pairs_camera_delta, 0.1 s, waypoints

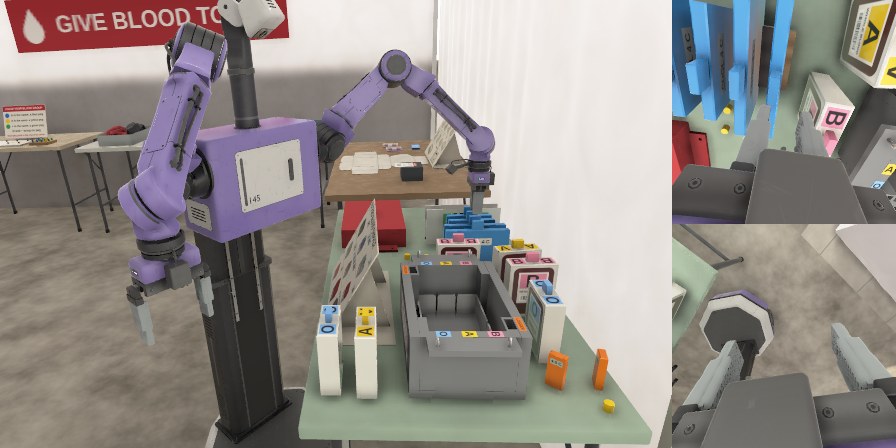R -258 158 743, 5 93 36, -69 29 -66, 94. L 439 -49 1425, 4 94 35, -9 35 -93, 29. Base. Camera 724, -5 -93 -36

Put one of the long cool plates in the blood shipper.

R: position x=-1 y=+0 z=+0 | L: position x=+13 y=+7 z=+18 rotation rx=+0.3 ry=-1.0 rz=-1.2 | base forward=+0 left=+0 turn_left=+0.0
